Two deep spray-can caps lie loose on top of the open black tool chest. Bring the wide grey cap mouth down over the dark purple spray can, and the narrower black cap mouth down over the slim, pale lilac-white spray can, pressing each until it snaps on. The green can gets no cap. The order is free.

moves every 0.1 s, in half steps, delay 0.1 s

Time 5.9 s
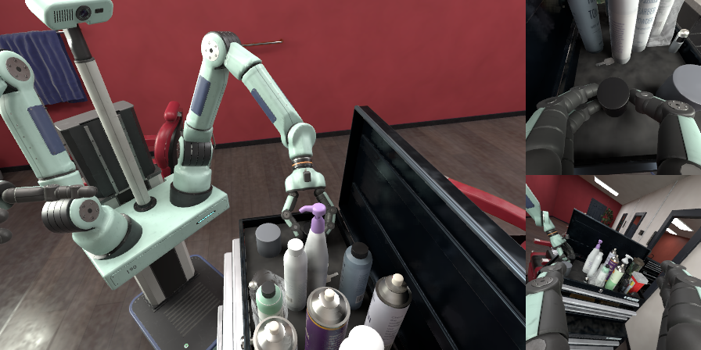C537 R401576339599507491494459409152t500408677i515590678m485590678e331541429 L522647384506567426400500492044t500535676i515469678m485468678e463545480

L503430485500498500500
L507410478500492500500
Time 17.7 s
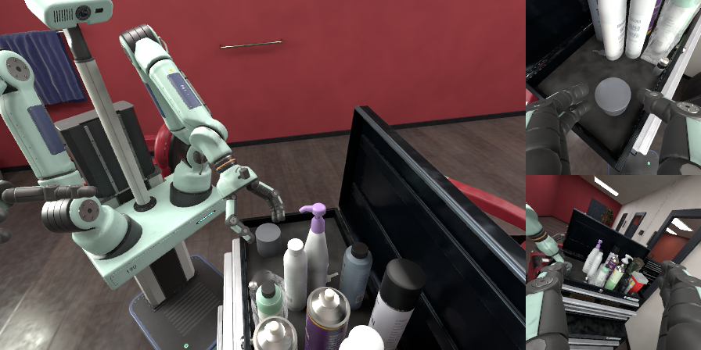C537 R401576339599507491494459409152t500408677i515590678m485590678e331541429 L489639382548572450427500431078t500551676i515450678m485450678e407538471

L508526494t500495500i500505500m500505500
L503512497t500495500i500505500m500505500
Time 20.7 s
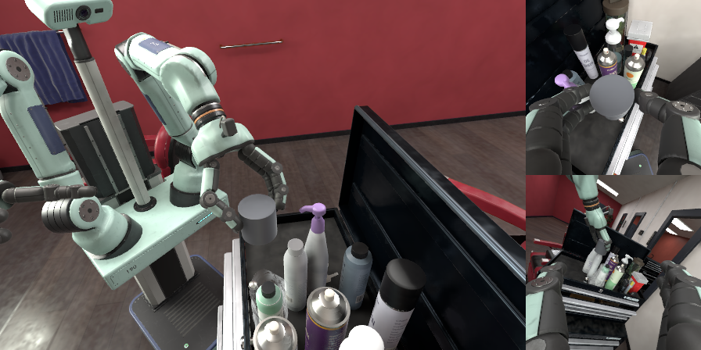C537 R401576339599507491494459409152t500408677i515590678m485590678e331541429 L491586340540573444418500443062t500542676i515458678m485457678e412543449

L525486468497504500500
L516492481
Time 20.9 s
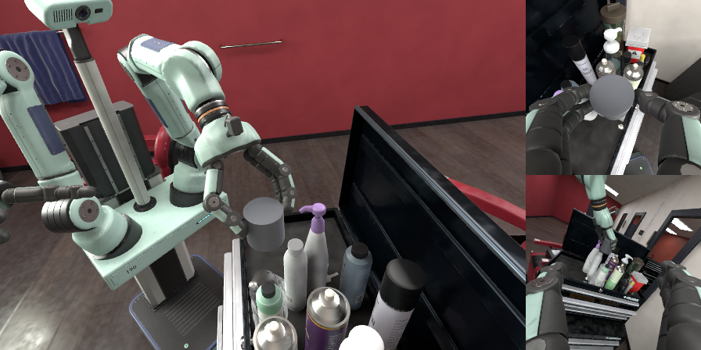C537 R401576339599507491494459409152t500408677i515590678m485590678e331541429 L494584335538572443417500444062t500542676i515458678m485457678e416545446

hold
L500498497
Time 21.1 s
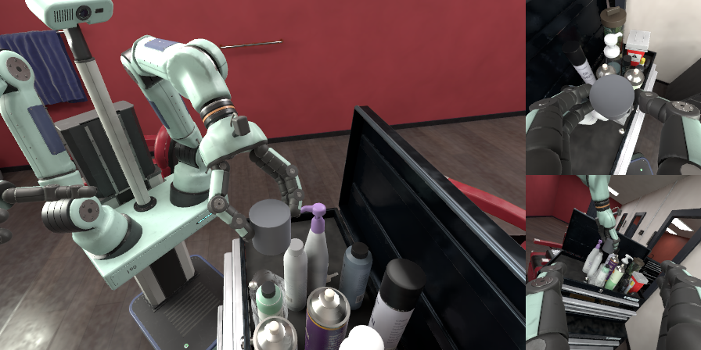C537 R401576339599507491494459409152t500408677i515590678m485590678e331541429 L495583334538572442417500445062t500542676i515458678m485457678e417545445

L500500500500502500500
hold
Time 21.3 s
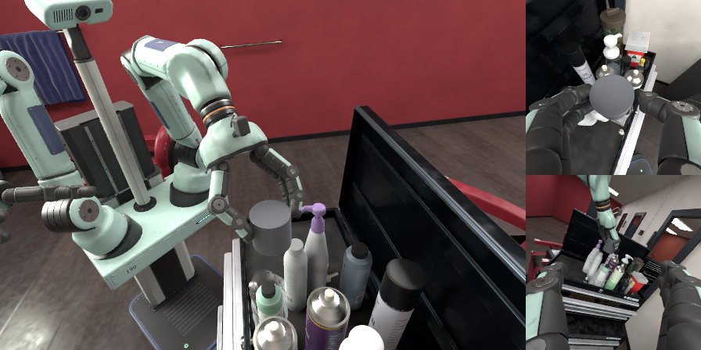C537 R401576339599507491494459409152t500408677i515590678m485590678e331541429 L495583333538572442417500445062t500542676i515458678m485457678e417545445

hold
L508498494
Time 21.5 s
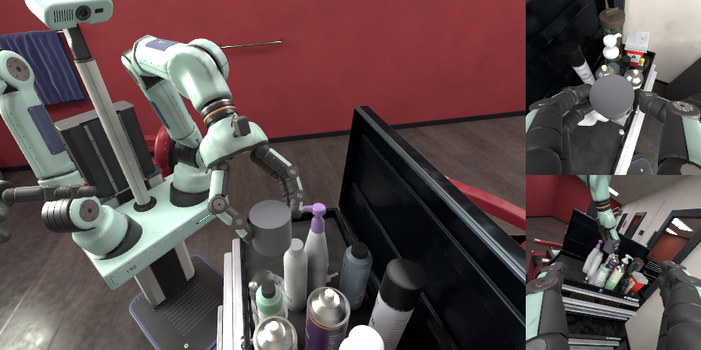C537 R401576339599507491494459409152t500408677i515590678m485590678e331541429 L495583333538572442416500445062t500542676i515458678m485457678e417545445

L515498484
L529500470500502500500
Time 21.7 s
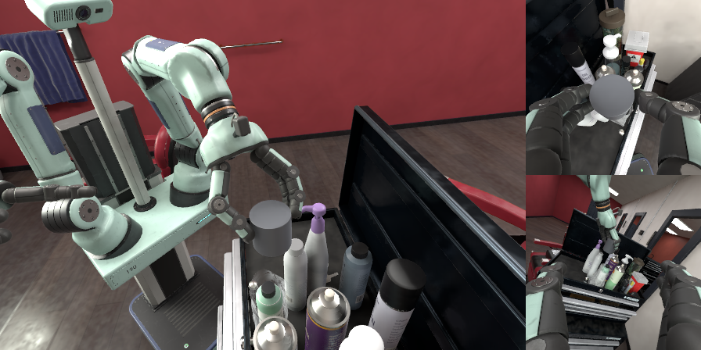C537 R401576339599507491494459409152t500408677i515590678m485590678e331541429 L496583332538572442416500445062t500542676i515458678m485457678e418546443

L539500456
L551502446500504500500
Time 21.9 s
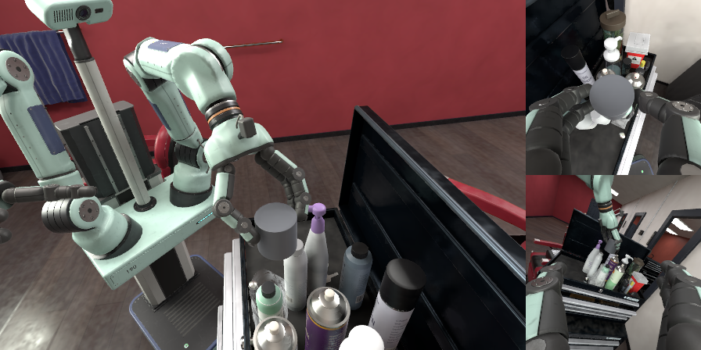C537 R401576339599507491494459409152t500408677i515590678m485590678e331541429 L498583330538572442416500446062t500542676i515458678m485457678e420547441

L559506440500504500500
L559512442499504498500
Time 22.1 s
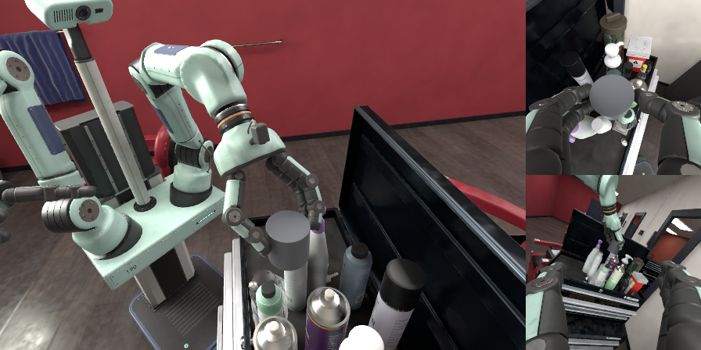C537 R401576339599507491494459409152t500408677i515590678m485590678e331541429 L505583323537573442415500447062t500542676i515458678m485457678e430553431

L552518450499504498500
L540526461
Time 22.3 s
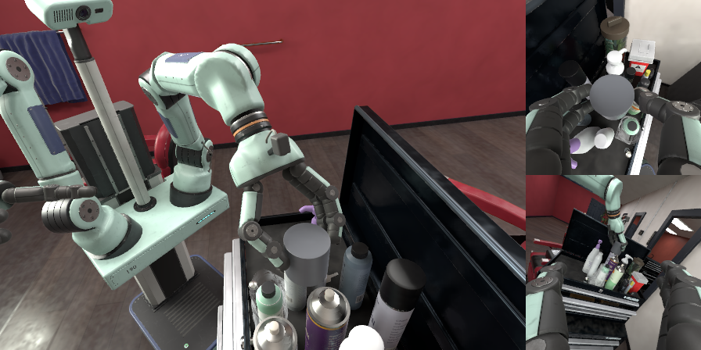C537 R401576339599507491494459409152t500408677i515590678m485590678e331541429 L510585318536573442415501448062t500542676i515458678m485457678e433556428

L531534471
L515540484
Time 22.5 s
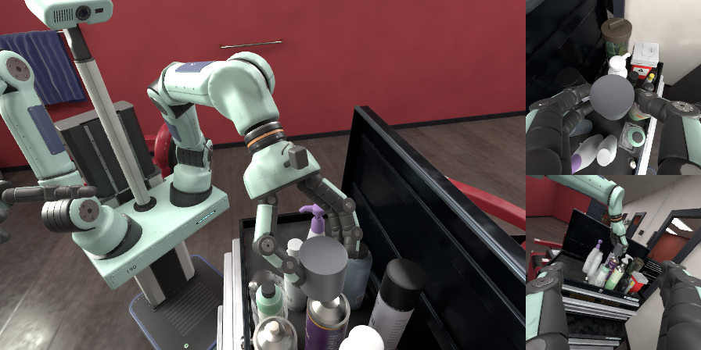C537 R401576339599507491494459409152t500408677i515590678m485590678e331541429 L515588313536573441414501449062t500542676i515458678m485457678e439561422

L506538495
L500532500
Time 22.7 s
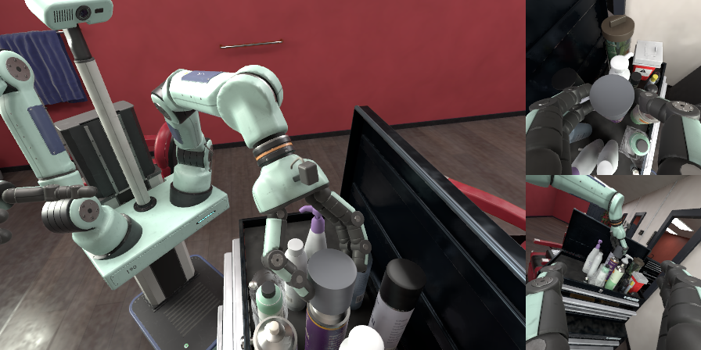C537 R401576339599507491494459409152t500408677i515590678m485590678e331541429 L517593312536572441414501449062t500542676i515458678m485457678e439561422

L500526500
L500518500
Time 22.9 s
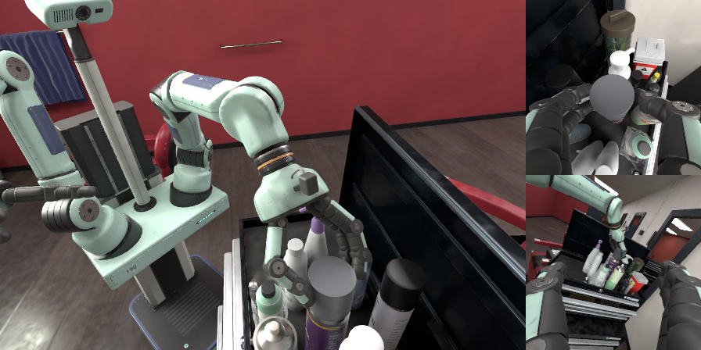C537 R401576339599507491494459409152t500408677i515590678m485590678e331541429 L517596312536572441414501449062t500542676i515458678m485457678e438561422

L500510500
hold
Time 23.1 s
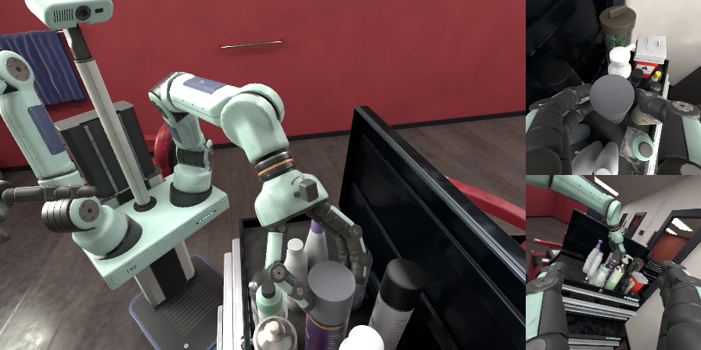C537 R401576339599507491495459409152t500408677i515590678m485590678e331541429 L517598311536572441414501449062t500542676i515458678m485457678e438561422

L501502502
hold
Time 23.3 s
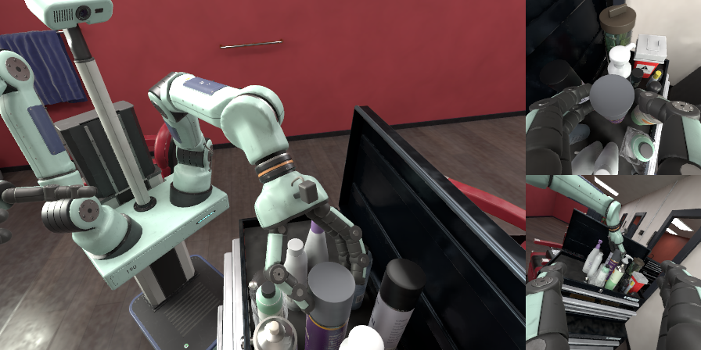C537 R401576339599507491494459409152t500408677i515590678m485590678e331541429 L517598311536572441414501449062t500542676i515458678m485457678e438561422

L500500500
Lt500485497i500512498m500512498
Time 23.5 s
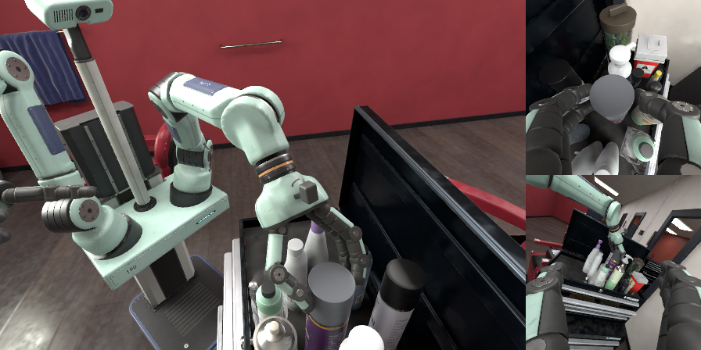C537 R401576339599507491494459409152t500408677i515590678m485590678e331541429 L517598311536572441414501449062t500542676i515458678m485457678e438561422

L500504500t500477494i500518496m500519496
L500512500t500475494i500520496m500520496
L502516499t500474494i500520496m500521496
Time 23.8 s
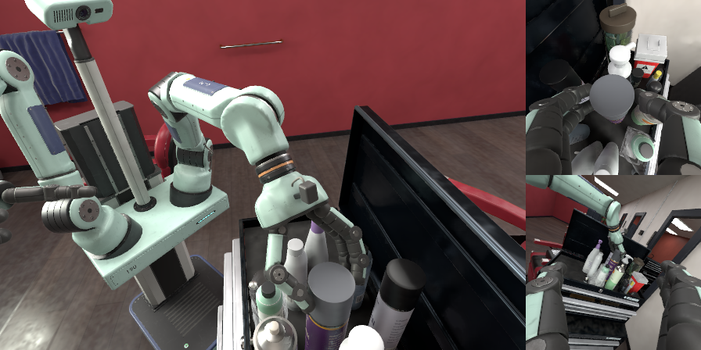C537 R401576339599507491494459409152t500408677i515590678m485590678e331541429 L517598311536572441414501449061t500542676i515458678m485458678e438561422

L502520499
L503526497
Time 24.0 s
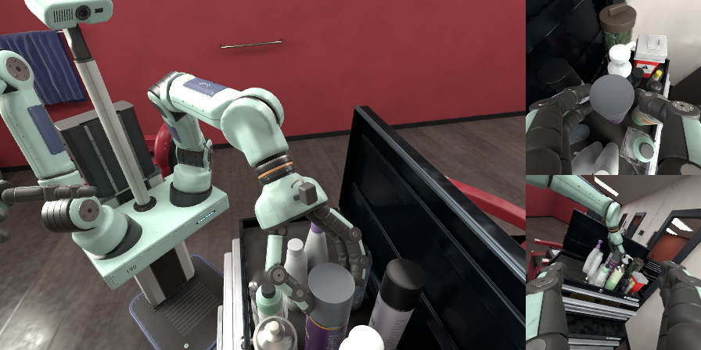C537 R401576339599507491494459409152t500408677i515590678m485590678e331540429 L517599311536572440414501449061t500542676i515458678m485458678e438560422

L502532496
L502534496
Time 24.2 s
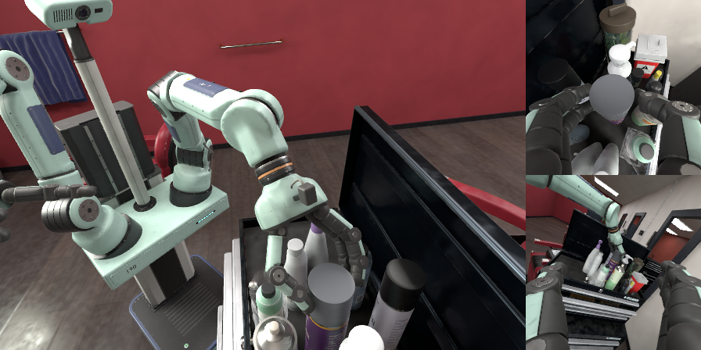C537 R400576339599507491494459409152t500408677i515590678m485590678e331540429 L517599311536571440414501449061t500542676i515458678m485458678e437560423

hold
L503524497
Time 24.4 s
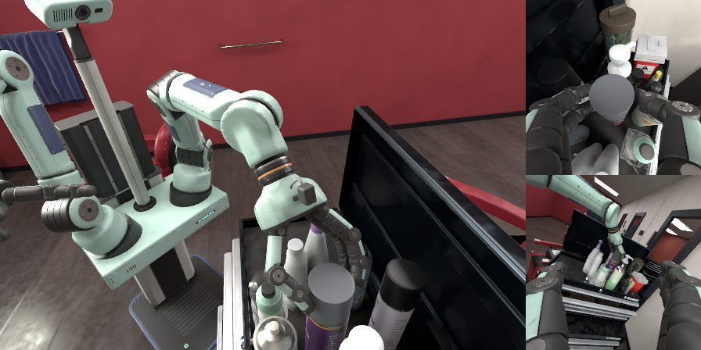C537 R400576340599507491494459409152t500408677i515590678m485590678e331540429 L517599311537571440414501449061t500542676i515458678m485458678e437560423

L502512499
L502504499
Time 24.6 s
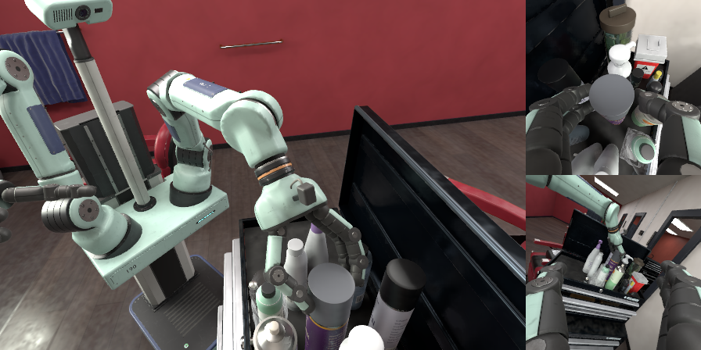C537 R401576339599507491494459409152t500408677i515590678m485590678e331541429 L517599312536571440414501449061t500542676i515458678m485458678e438560423

L500496500
L500492500
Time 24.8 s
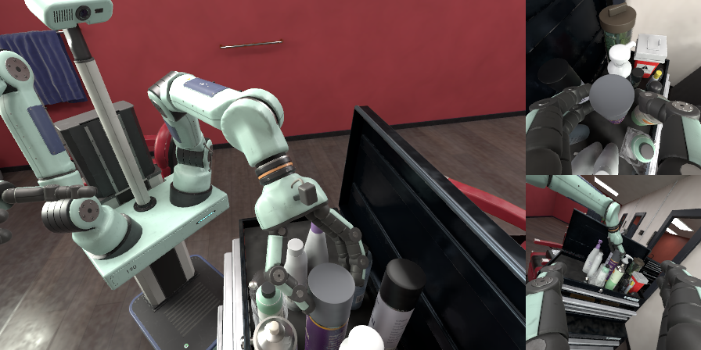C537 R401576339599507491494459409152t500408677i515590678m485590678e331541429 L517599312536572441414501449061t500542676i515458678m485458678e438561422

L500488500
hold
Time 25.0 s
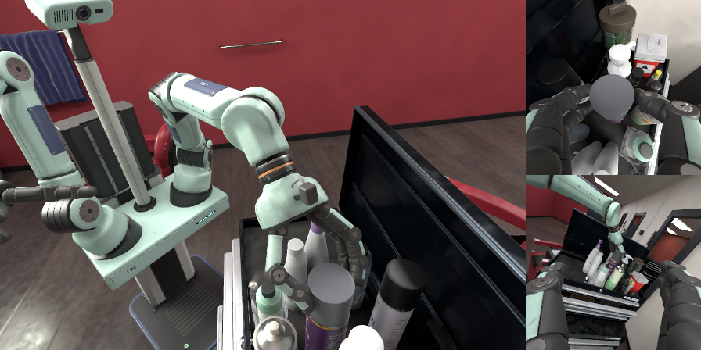C537 R401576339599507491495459409152t500408677i515590678m485590678e331541429 L517598311536572441414501449061t500542676i515458678m485458678e438561422

hold
hold
